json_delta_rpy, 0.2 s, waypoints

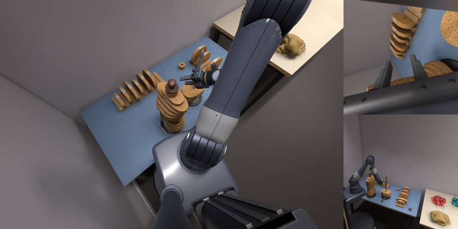R 425 -89 278, 57 60 -56, -16 -58 -79, 39. Base. Camera -2 133 876, 40 -14 -91, -33 -94 0

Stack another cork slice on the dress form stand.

{"arm": {"position": {"x": 23.5, "y": 34.0, "z": 22.3}, "rotation": {"roll": -6.2, "pitch": 2.9, "yaw": 6.3}}}
